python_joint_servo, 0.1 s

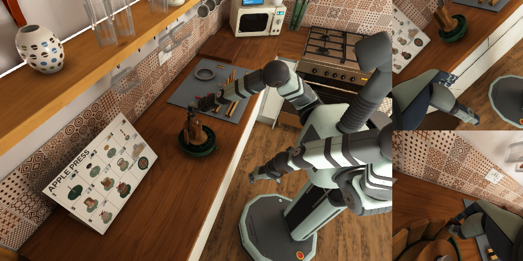R joints 139 -12 -18 105 8 -3 67, 580 -335 148, 30 9 -95, 43 -90 5, 1, tips 14 28 105, 14 46 106, 5 38 53, -9 37 47. L joints 168 3 29 139 1 -17 0, 304 55 161, -40 5 -92, -80 47 37, 81, tips 13 10 103, 18 -89 104, 3 -89 105, -11 -90 102. Torso joints 784. Base. Camera 609 457 941, -5 -66 -75, -100 9 -1
right.servo_j([2.424, -0.208, -0.318, 1.828, 0.132, -0.060, 1.176])
right.gripper.move(0.001)
right.move_thumb(0.014, 0.028, 0.105)
right.move_index(0.014, 0.046, 0.106)
right.move_middle(0.005, 0.038, 0.053)
right.move_ring(-0.009, 0.037, 0.047)
left.servo_j([2.933, 0.060, 0.505, 2.433, 0.013, -0.289, 0.008])
left.gripper.move(0.081)
left.move_thumb(0.013, 0.010, 0.103)
left.move_index(0.018, -0.089, 0.104)
left.move_middle(0.003, -0.089, 0.105)
left.move_ring(-0.011, -0.090, 0.102)
torso.move(0.784)
base.move(0.000, 0.000, 0.000)

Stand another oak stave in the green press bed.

right.servo_j([2.408, -0.205, -0.316, 1.825, 0.136, -0.048, 1.181])
right.gripper.move(0.000)
right.move_thumb(0.016, 0.039, 0.102)
right.move_index(0.016, 0.034, 0.102)
